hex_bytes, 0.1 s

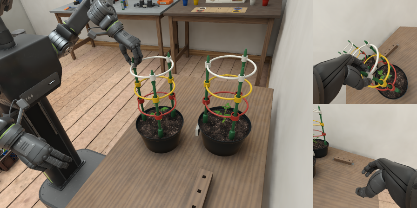R -309 434 354, 27 91 30, 77 -2 -64, 39, tips 12 14 105, 20 65 106, 5 65 105, -8 34 55, -18 32 50. L -124 346 698, 6 100 0, -87 5 48, 11, tips 13 -27 104, 20 -52 105, 5 -50 105, -9 -36 47, -18 -36 43. Base. Camera 737, -7 62 78, 99 11 0

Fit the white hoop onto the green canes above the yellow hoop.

800800800800800800844800800800800800800800800800800800800800800800800802810800800800FFB800800800800800800800800800800800800800800800800800800
